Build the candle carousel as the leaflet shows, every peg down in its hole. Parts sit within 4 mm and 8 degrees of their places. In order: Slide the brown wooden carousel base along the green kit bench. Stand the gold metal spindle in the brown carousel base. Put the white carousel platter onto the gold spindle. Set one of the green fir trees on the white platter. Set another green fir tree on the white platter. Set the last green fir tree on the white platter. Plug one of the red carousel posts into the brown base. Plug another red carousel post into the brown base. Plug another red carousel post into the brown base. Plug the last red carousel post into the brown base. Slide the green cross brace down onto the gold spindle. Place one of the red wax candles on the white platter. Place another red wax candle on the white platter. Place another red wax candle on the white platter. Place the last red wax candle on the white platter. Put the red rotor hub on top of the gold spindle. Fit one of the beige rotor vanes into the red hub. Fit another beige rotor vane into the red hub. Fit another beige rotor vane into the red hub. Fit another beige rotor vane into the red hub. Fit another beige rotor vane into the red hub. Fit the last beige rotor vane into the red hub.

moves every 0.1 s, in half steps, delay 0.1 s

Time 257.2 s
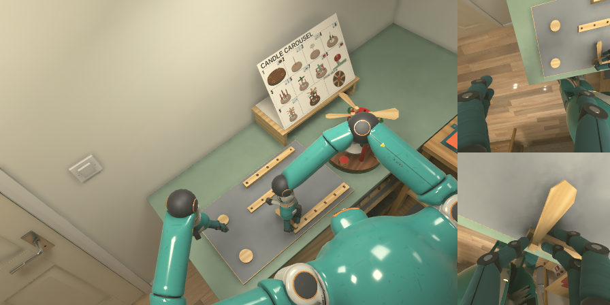C555 R515807380512598484542510590029t500484645i512541646m488519647e568712409 L446743344500600500593500536126t500575645i512426647m488426647e440711274

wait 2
Rm500497500
Rm500496500
hold
Rm500496499
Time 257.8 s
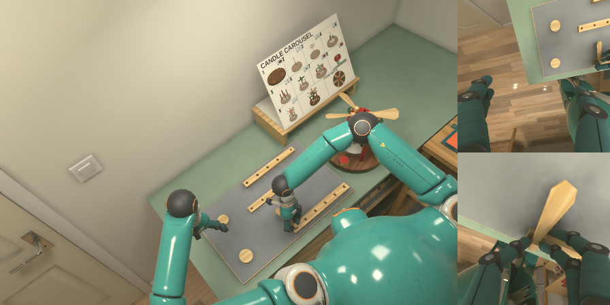C555 R515807380512598484542510590025t500486645i512541646m488515647e568712409 L446743344500600500593500536126t500575645i512426647m488426647e440711274

Rm500496499
Rm500496499
hold
Rm500497500
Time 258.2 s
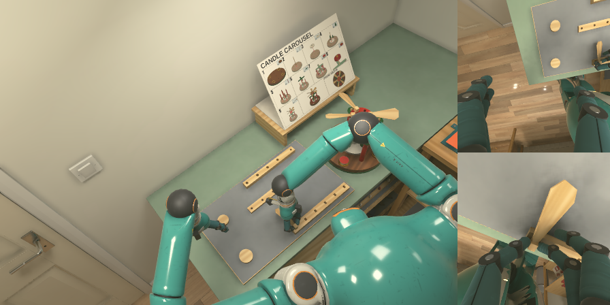C555 R515807380512598484542510590024t500486645i512541646m488512646e568712409 L446743344500600500593500536126t500575645i512426647m488426647e440711274

hold
R500498500t500501501
R500486500
R500470500t500502500
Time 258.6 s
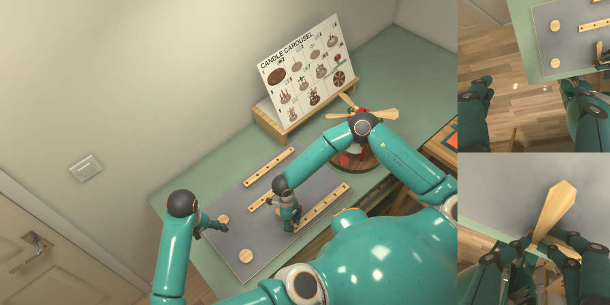C555 R515807380512598484542510590024t500485646i512541646m488511647e569711409 L446743344500600500593500536126t500575645i512426647m488426647e440711274

R501446502e511464494
R501428502
R498416501
R500414503
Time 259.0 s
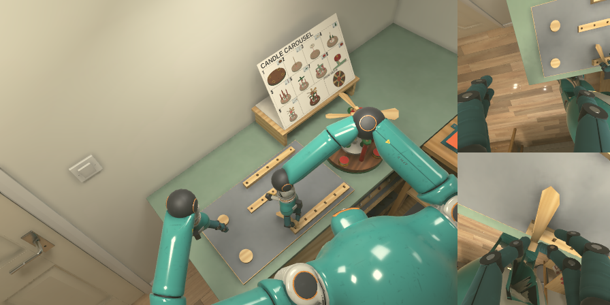C555 R515794380511598484542510590023t500486646i512541646m488511647e572703408 L446743344500600500593500536126t500575645i512426647m488426647e440711274

R504412509
R515414519502502499500e536452498
R531424537502512499500e551452504
R547436555502524499500
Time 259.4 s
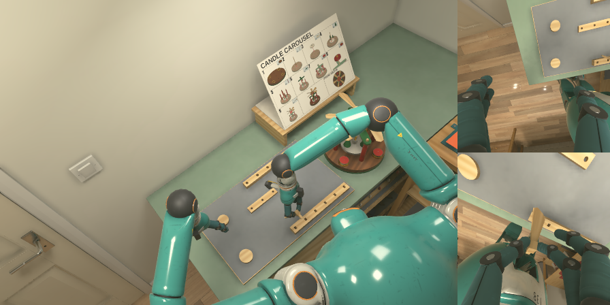C555 R517776383511598484543510590023t500486646i512541646m488511647e581693409 L446743344500600500593500536126t500575645i512426647m488426647e440711274

R559454571503530500500
R565470579503532500500
R567476582503532500500
R567476582503532500500e584484514
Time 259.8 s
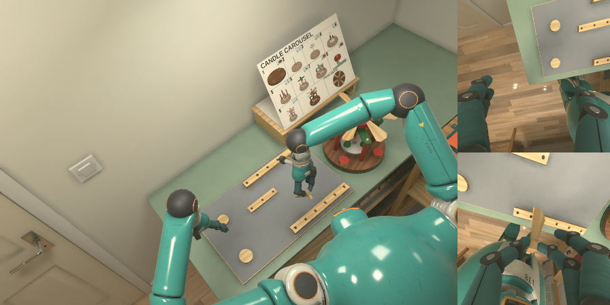C555 R530766398507598484562509578023t500486646i512541646m488511647e599688414 L446743344500600500593500536126t500575645i512426647m488426647e440711274

R569478581504532499500
R569478581504532499500
R567476582504530499500
R568478584503530498500
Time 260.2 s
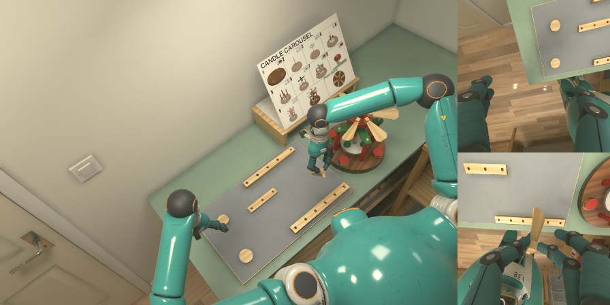C555 R545761416503599485579507561023t500486646i512541646m488511647e616686416 L446743344500600500593500536126t500575645i512426647m488426647e440711274

R567478582503532498500e560498497
R566478580504532499500e555496493
R566476580504530499500
R569478581503530498500
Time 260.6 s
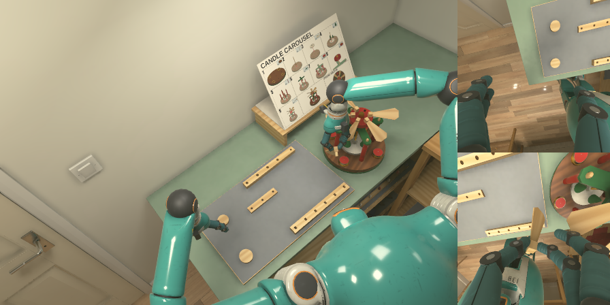C555 R559756433500599487591506542023t500486646i512541646m488511647e629687415 L446743344500600500593500536126t500575645i512426647m488426647e440711274

R567476582503532498500
R567478582503532498500
R567478582503532498500e524508499
R567476582503532498500e516504498
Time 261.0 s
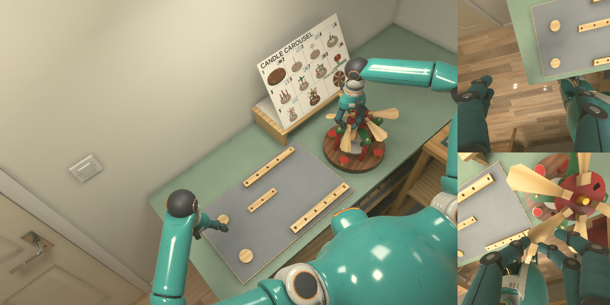C555 R574752451498599488598504520023t500486646i512541646m488511647e636689415 L446743344500600500593500536126t500575645i512426647m488426647e440711274

R567478582503534498500e508506501
R564484577503532498500e504510505
R554504567503526498500
R540532550503518498500
